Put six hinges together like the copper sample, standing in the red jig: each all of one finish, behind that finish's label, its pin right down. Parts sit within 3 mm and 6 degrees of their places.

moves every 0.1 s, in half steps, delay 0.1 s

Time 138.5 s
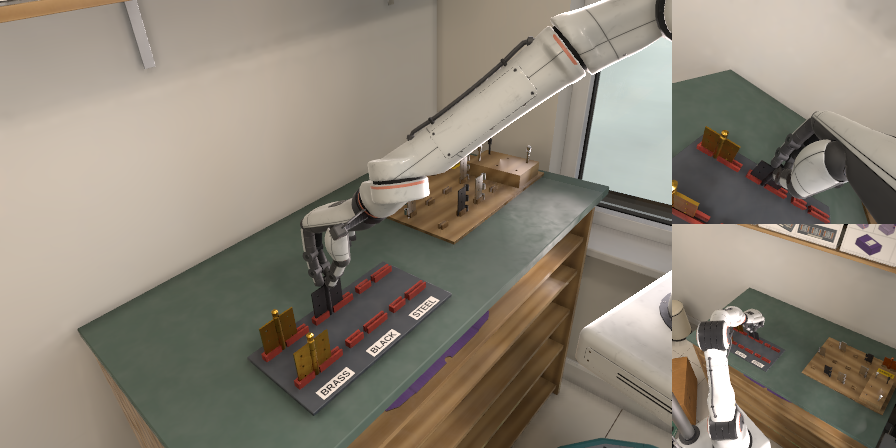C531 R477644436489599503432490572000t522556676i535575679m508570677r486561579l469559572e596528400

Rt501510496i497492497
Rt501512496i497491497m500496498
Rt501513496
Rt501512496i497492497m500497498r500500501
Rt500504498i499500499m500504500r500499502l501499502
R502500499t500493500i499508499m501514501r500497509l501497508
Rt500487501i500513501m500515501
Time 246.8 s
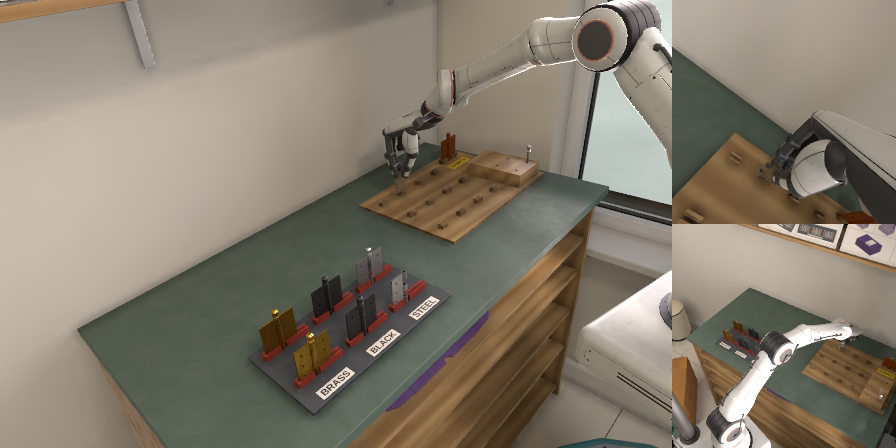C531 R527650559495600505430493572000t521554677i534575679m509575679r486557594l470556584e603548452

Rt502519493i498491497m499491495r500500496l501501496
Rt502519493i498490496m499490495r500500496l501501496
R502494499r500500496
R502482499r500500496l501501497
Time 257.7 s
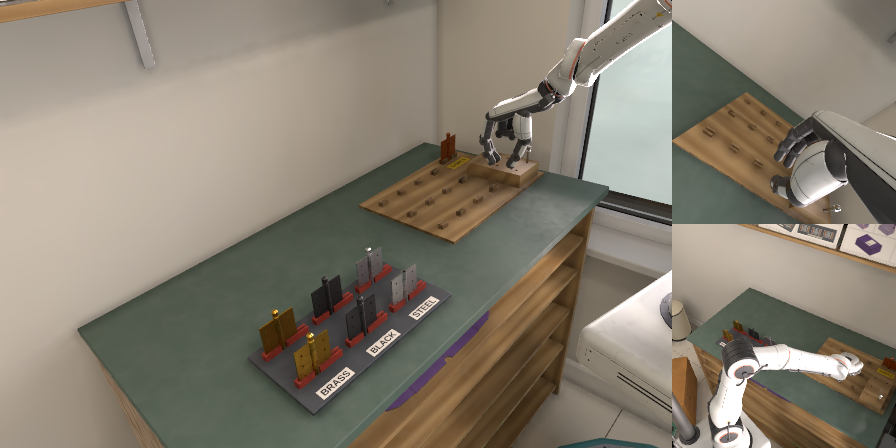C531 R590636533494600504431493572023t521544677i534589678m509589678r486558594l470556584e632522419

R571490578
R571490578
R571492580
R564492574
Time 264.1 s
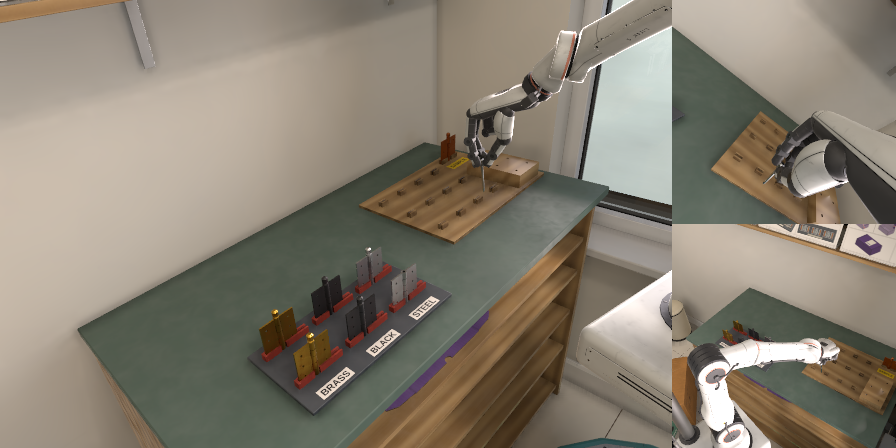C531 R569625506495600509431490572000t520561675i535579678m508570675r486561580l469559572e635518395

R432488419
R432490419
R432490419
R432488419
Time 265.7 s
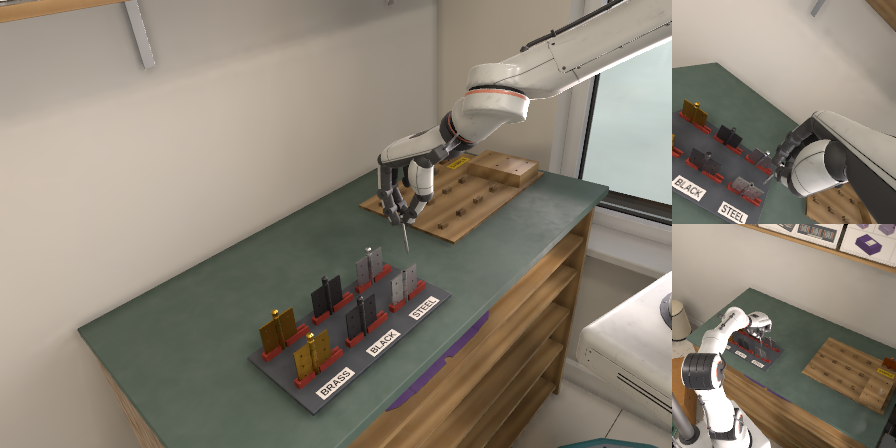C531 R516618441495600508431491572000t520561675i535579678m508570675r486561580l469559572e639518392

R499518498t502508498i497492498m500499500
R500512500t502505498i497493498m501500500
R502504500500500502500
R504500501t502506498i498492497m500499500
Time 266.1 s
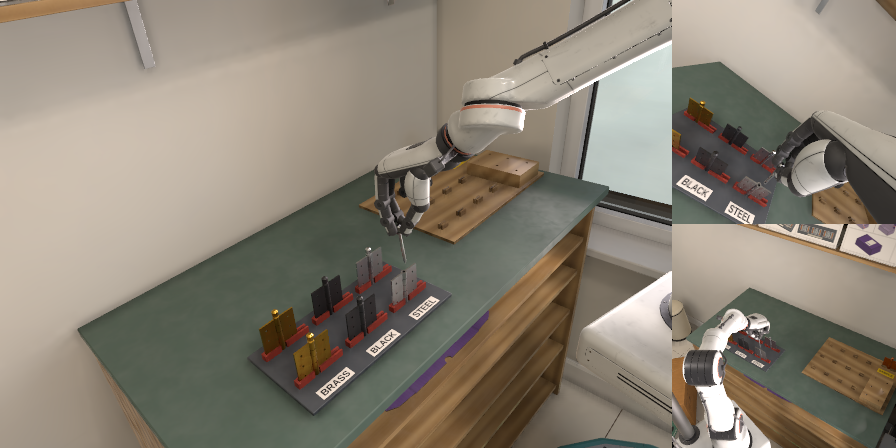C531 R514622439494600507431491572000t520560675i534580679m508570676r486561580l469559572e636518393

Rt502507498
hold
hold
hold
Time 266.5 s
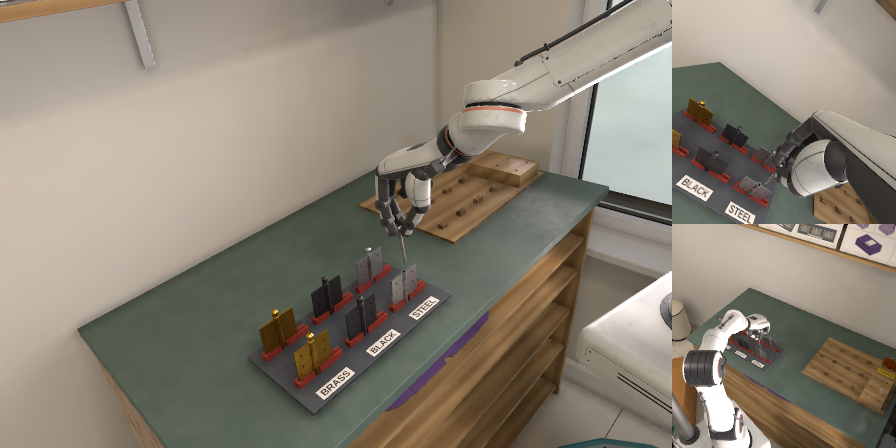C531 R514622439494600507431491572000t520560675i534579679m508570676r486561580l469559572e637518393

R504498501
R503500503
R503500503
hold
hold
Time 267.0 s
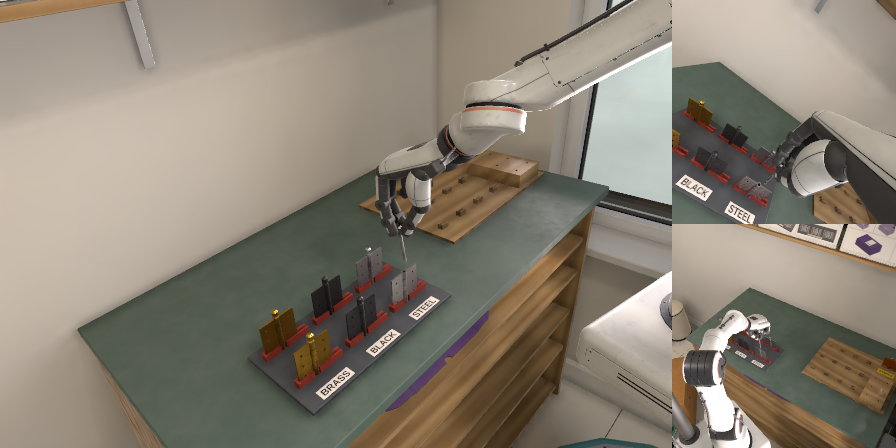C531 R515623440494600507431491572000t520560675i534579679m508570676r486561580l469559572e637518393

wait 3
R504500501497500503500
R507504504494500509500
R509508506491500512500
R511510505490500514500
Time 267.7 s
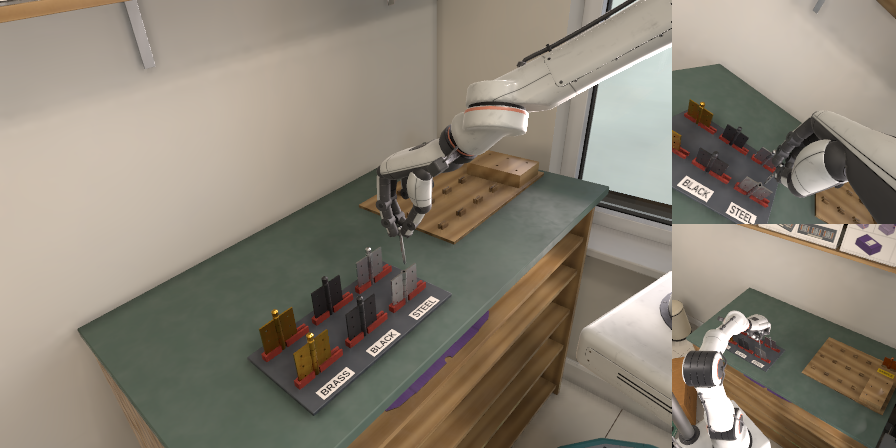C531 R515623440491599505431490572000t520560675i534579679m508570676r486561580l469559572e638518392

R509510504493500513500t503510497i498491497m500499499
R506508501t503511496i498490497m500498499
R502508500
R502510500t502507498i497492497m501500500
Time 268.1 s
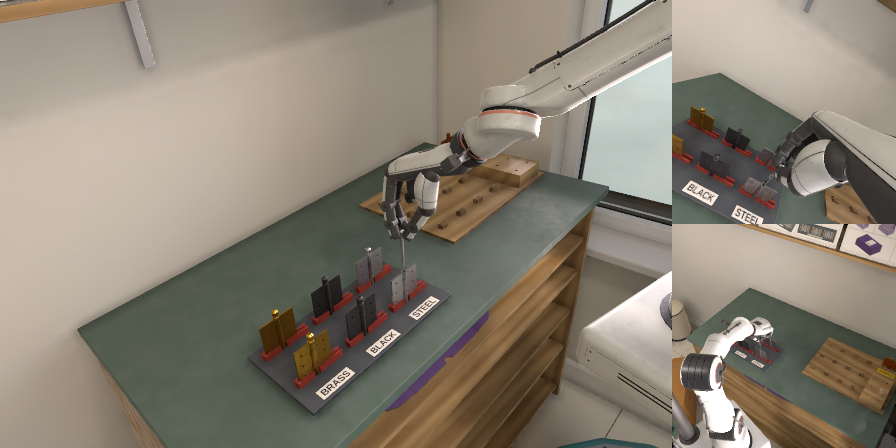C531 R516626440483599499432489573000t520560675i535579679m508570675r486561580l469559572e640518392

R502510500t502506498i497493497
R502508500
R502506500
hold
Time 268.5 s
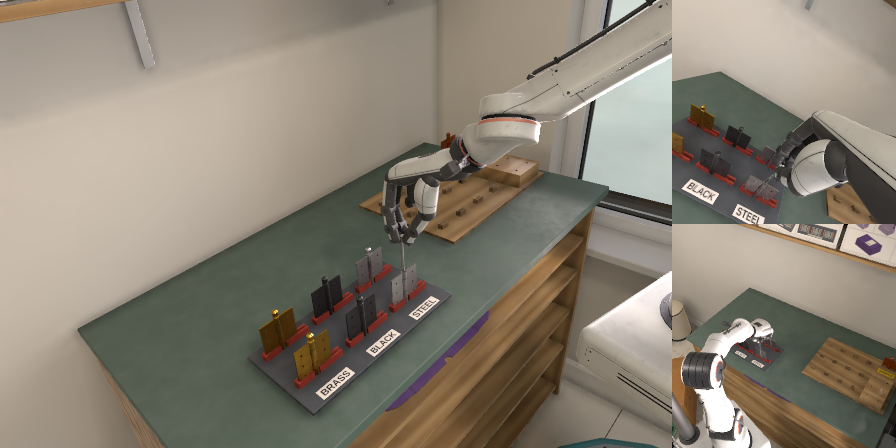C531 R516628440483599499432489573000t521560675i535580679m509570675r486561580l469559572e638518392

hold
R504512499
R504526499498500500500t502508498i498491497m499500500
R504536501t502509497m499499500
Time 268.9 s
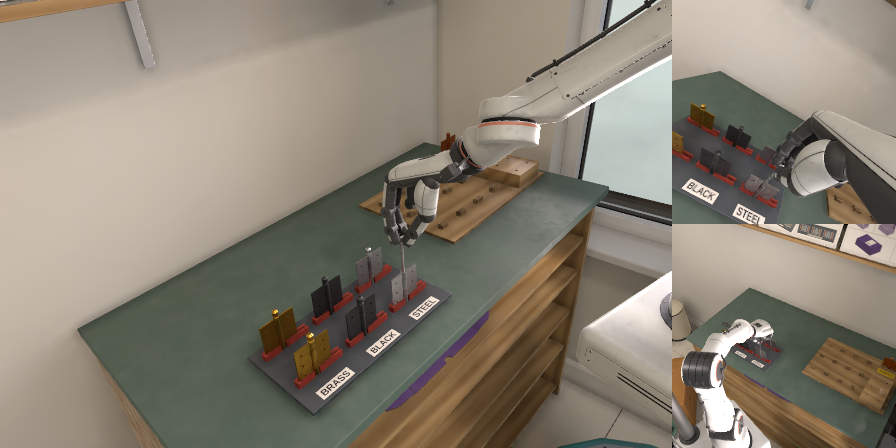C531 R516629440483599500432489573000t521560675i535580679m509570675r486561580l469559572e638518392

R502538500
R504540501t502509497i497490497
R502538500t502506498i498492498m501500500
R504534501t502507498
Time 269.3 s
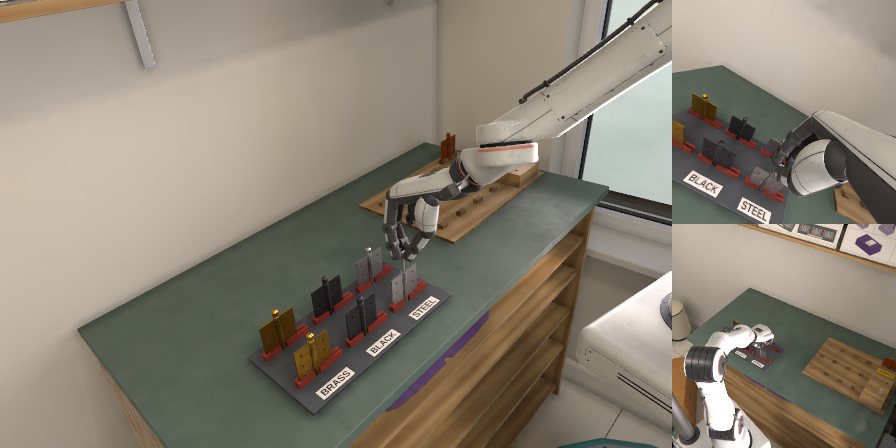C531 R516638440484599499432490573000t521561675i535579679m508570676r486561580l469559572e633518394

R502526500t501506498i498492497
R502516500
R502508500t501507498i497492497m500499500
R504502501
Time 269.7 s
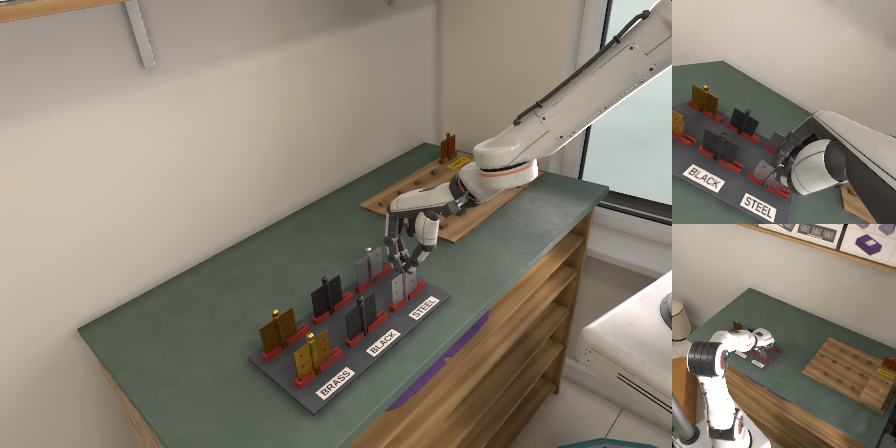C531 R516645440484599499432490573000t521560675i535579679m509570676r486561580l469559572e628519396

hold
Rt501508497i498491497
R502500500t501509497m500499499
Rt501507498m500500499
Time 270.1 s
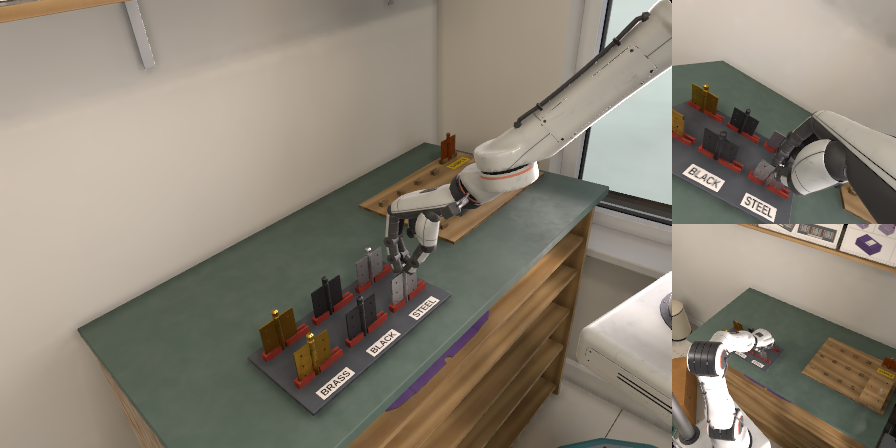C531 R516645440484599499432490573000t521560675i535579679m509570676r486561580l469559572e628519396

Rt500488503i501509502m501518505r500499502l501499502
R502498500t500456505i501541504m502544508r500499505l502496505
Rt498431501i500559501m501572504r500499509l502496512
Rt501440498i499545499m501569503r500498507l501498510
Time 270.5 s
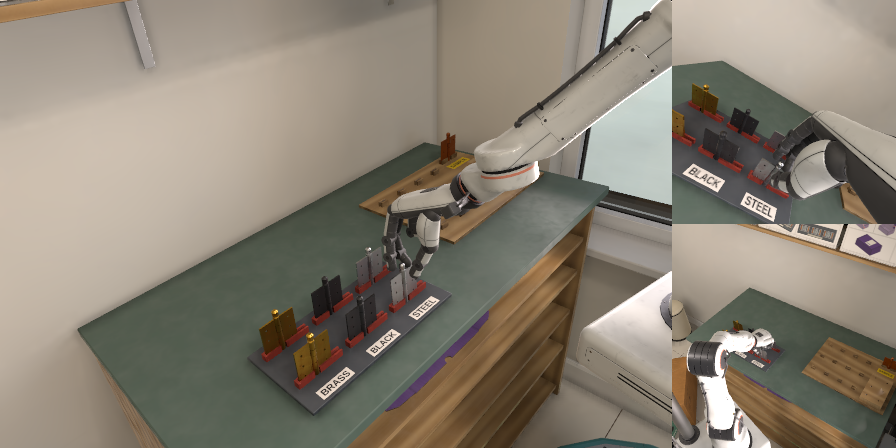C531 R516644440484599499432490573042t521535680i537604683m510592681r486559583l470557575e628519396

R500500502500500500500t501463494i497532493m498535496r500499503l500500507
R502496500m499514496r500500503l500500502
R502486500i499510497r500500503l500500501
R502472500
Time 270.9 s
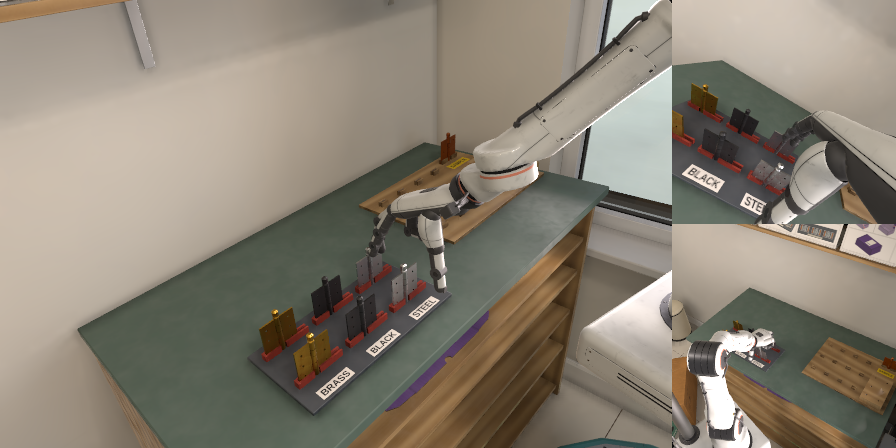C531 R516645440484599499432490573136t522486676i534647677m509647678r486558590l470555584e628519396

R504452499m500501500r500499502
R507436496t500499500r500499502
R516432487
R525436475
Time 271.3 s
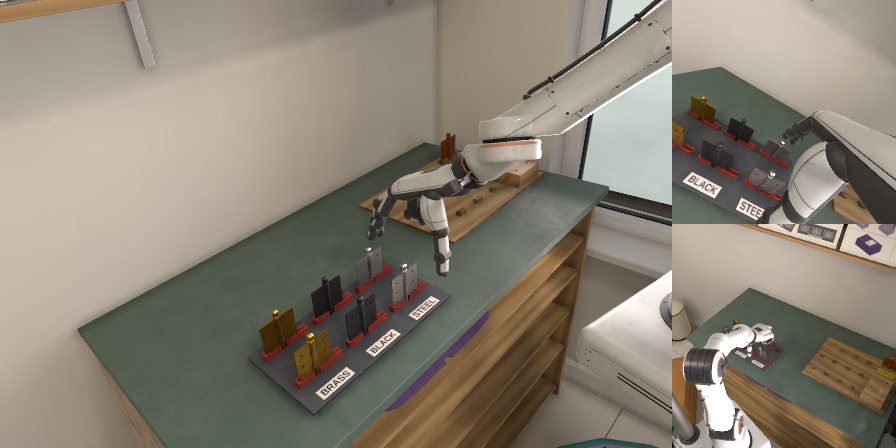C531 R517633440483599499432489573136t522484675i534649677m509650678r486557593l470555585e635518393

R534444465
R539452458
R536462462
R531470469
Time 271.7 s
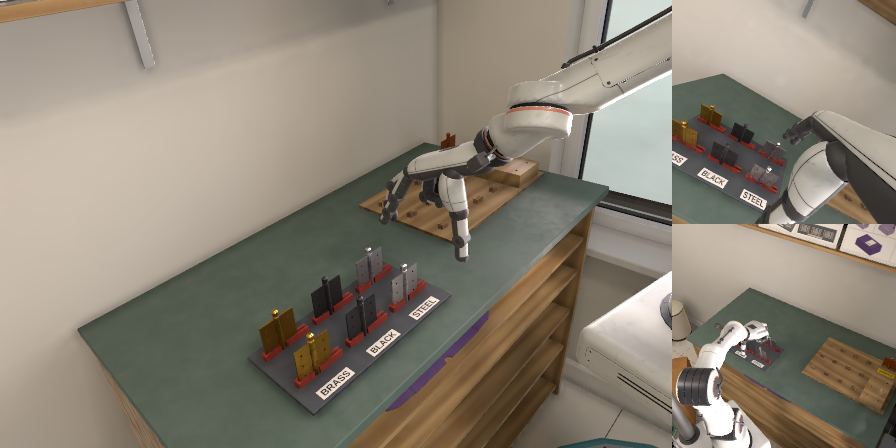C531 R524621432483599500433488573136t522484675i534649677m509650678r486557593l470555585e651520389

R522482479
R514488487
R508494494
hold
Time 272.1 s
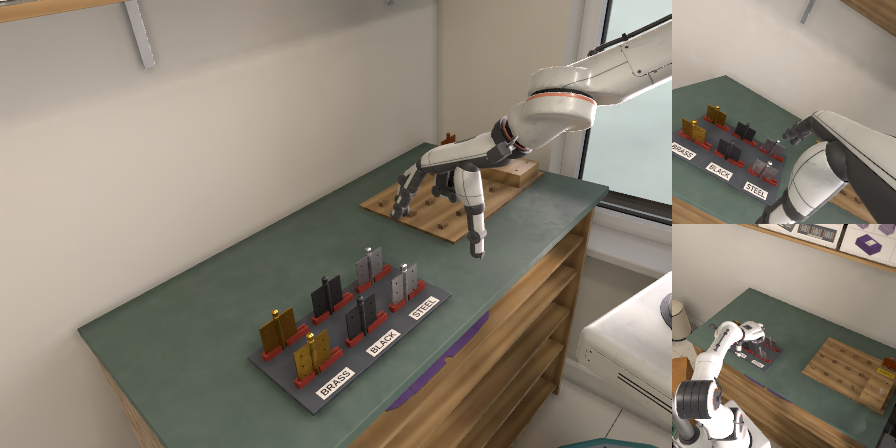C531 R528617428483599499432489573136t522484675i534649677m509650678r486557593l470555585e660522388

hold
hold
hold
hold
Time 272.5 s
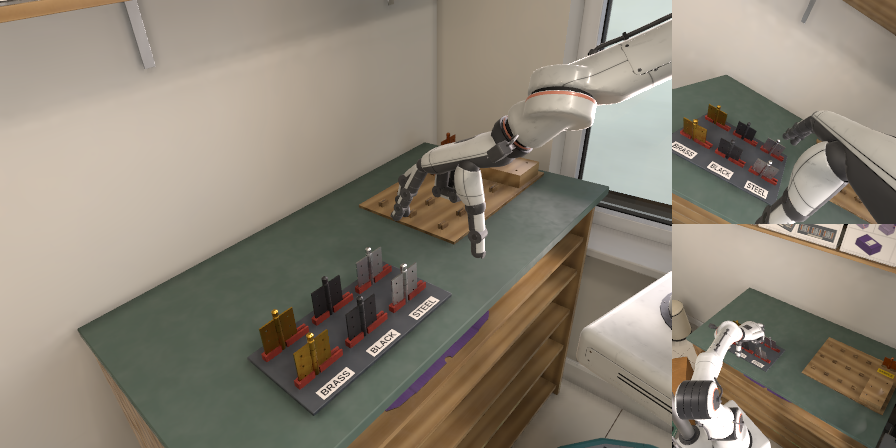C531 R528617428484599499432490573136t522484675i534649677m509650678r486557593l470555585e660522388

hold
hold
hold
hold
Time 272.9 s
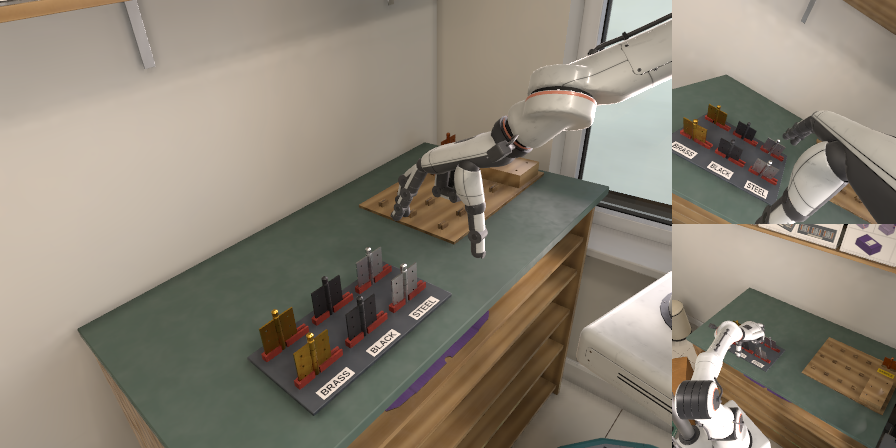C531 R528617428484599499432490573136t522484675i534649677m509650678r486557593l470555585e660522388

hold
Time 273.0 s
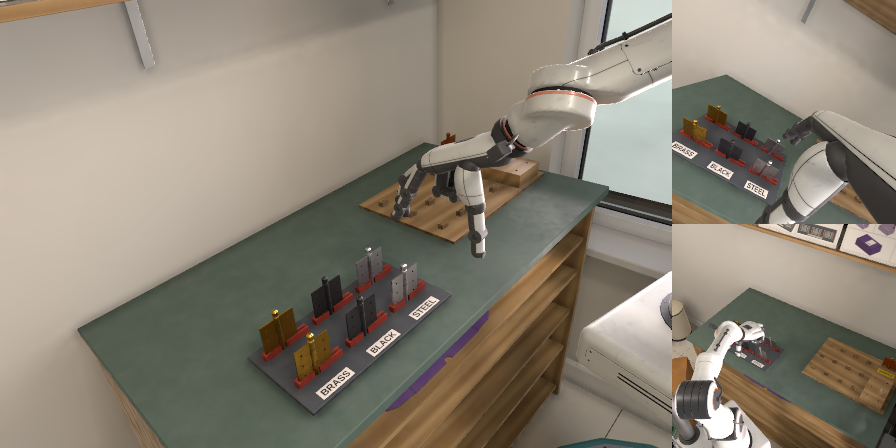C531 R528617428484599499432490573136t522484675i534649677m509650678r486557593l470555585e660522388

hold
hold
hold
hold
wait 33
done
